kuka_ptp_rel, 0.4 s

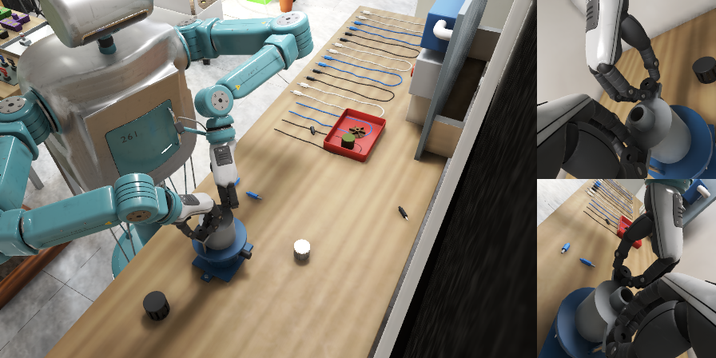R joints 98 40 -78 99 105 -67 -26, 505 -92 174, 0 -1 -100, 13 99 -1, 18, tips 15 30 124, 21 63 125, 4 63 126. L joints 116 26 -98 118 67 -67 70, 476 9 172, 0 1 -100, -87 49 1, 18, tips 16 -30 124, 21 -63 125, 4 -64 125. Torso joints 231. Camera 1016 -354 920, -50 46 -73, 70 71 -3

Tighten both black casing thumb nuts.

R: PTP_REL {A1 4.96, A2 1.70, A3 -5.94, A4 15.46, A5 -29.64, A6 -0.54, A7 58.72}
R: GRIP(3.1)
L: PTP_REL {A1 -6.24, A2 4.03, A3 5.12, A4 -10.60, A5 27.26, A6 10.94, A7 -61.02}
L: GRIP(3.1)
L: SET_index({index_x 0.6, index_y 1.2, index_z -0.1})
